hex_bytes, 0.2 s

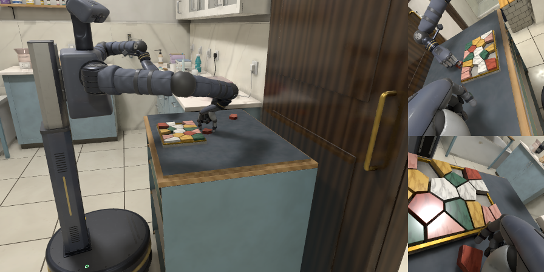R 18 460 1290, -2 100 1, -84 -2 54, 36, tips 15 11 125, 15 81 126, 7 44 74, -10 40 66, -22 39 60. L -296 310 1557, 0 100 0, -61 0 79, 40, tips 15 -9 125, 15 -85 126, 7 -44 74, -10 -41 66, -21 -39 60. Base. Camera 1334, 0 36 93, 100 -1 0

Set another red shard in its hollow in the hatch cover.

800807829800800800ACD8008138008007C680080080080080080080080080080080080080080080080095C800800800800800800800800800800800800800800800800800800
